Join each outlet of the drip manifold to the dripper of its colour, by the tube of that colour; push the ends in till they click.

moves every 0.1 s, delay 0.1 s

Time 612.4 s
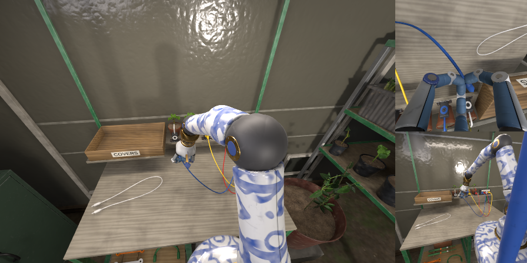C539 R485645377479596520417471548000t500500631i510508631m492505631e524547297

R524509541502527503500t500520481i475483474m525486473
R520514541502522503500t500520479i474482472m526485471
R514517536502513502500
R509518529
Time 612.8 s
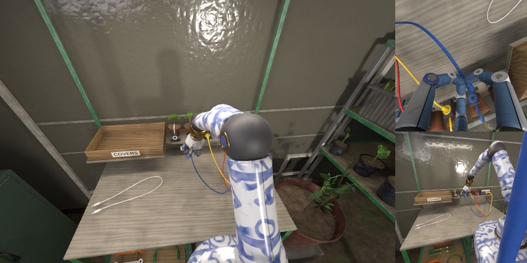C539 R494651394482594528438467571000t500500631i510508631m492505631e522553307

R503515520
R500510512
R499505505
hold
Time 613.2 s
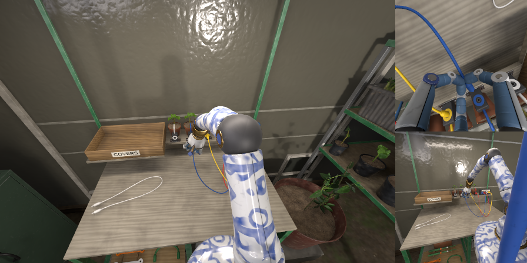C539 R495655401482594529438467571000t500500631i510508631m492505631e522557313

hold
hold
R499495508500500499500
R497491517500501499500
R497493519
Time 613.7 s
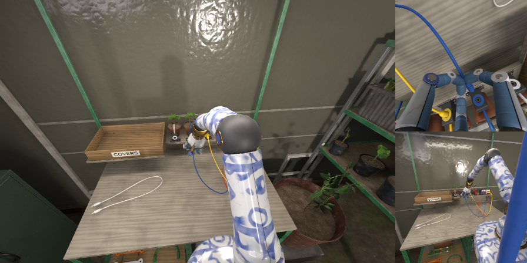C539 R494654403483594529438467571000t500500631i510508631m492505631e521559315

R499497515
R500499512
R500501510
R500502508
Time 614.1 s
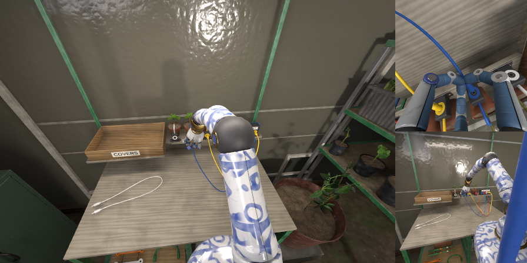C539 R494653409484594529438467572000t500500631i510508631m492505631e520562318

R500502506
R500501505
R500501503501500500500
R500500502505501500500
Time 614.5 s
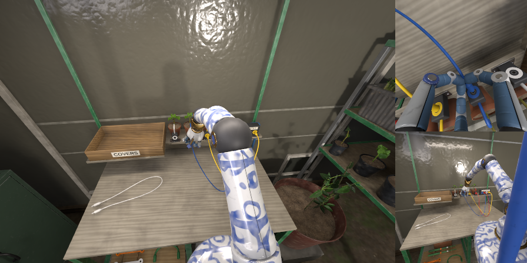C539 R494654412484594529438467572000t500500631i510508631m492505631e520564320

R499498502508501501500
R499497502509501501500
R500498502509502501500t500519482i475483475m525486474
R500499504506501501500t500517485i479485480m521488479
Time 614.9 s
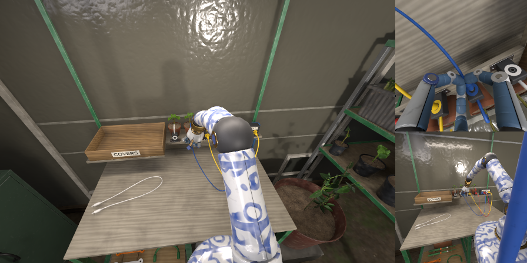C539 R493653413483590540440459568000t500500631i510508631m492505631e520561316

R500500507t500514488i482487484m518490483
R500500507501500500500t500517485i479486480m521488480
Rt500519482i477485476m523487476
Rt500521480i475484473m525486472
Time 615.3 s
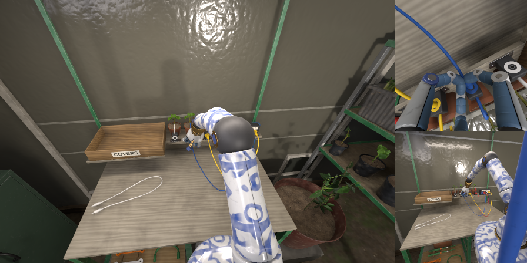C539 R493654415483589543440456567000t500499632i510508631m492504631e520561317

Rt500521479i474483472m526486471
hold
hold
R500500507
R500500510
